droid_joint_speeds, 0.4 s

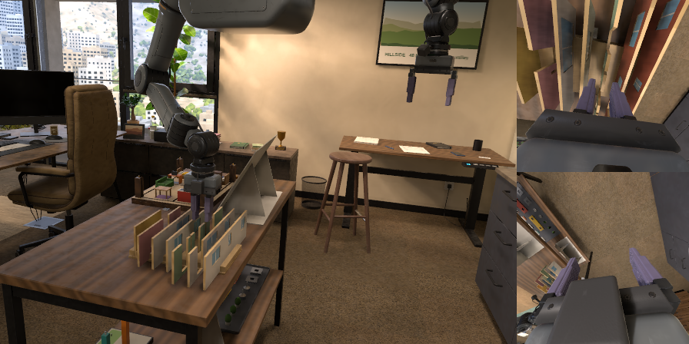R joints -34 127 9 125 -49 9 143, 367 -388 480, 0 0 -100, 0 -100 0, 94. L joints 3 32 -112 101 25 -69 -76, -54 93 124, 0 1 -100, 32 -95 0, 28. Torso joints 766. Base. Camera -880 -625 544, 81 53 -25, 55 -83 5

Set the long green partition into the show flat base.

[0.00, 0.00, 0.00, 0.00, 0.00, 0.00, 0.00, 0.00, -0.04, -0.02, 0.06, -0.07, -0.05, 0.05, 0.02, 0.70, 0.000, 0.000, 0.000, 0.000]
